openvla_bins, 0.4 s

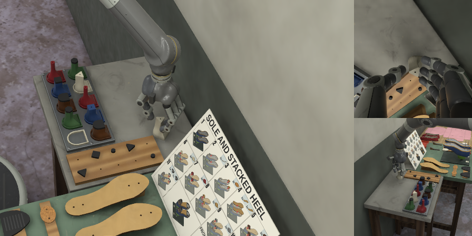R -57 -1 1837, -6 69 73, 91 34 -25, 35, tips 0 -30 176, 30 28 178, 0 28 178, -30 28 178. Base. Camera 1437, 12 -66 -74

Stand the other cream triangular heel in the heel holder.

128 128 129 128 128 128 33 128 137 128 128 119 128 128 119 128 128 120 128 128 128 128
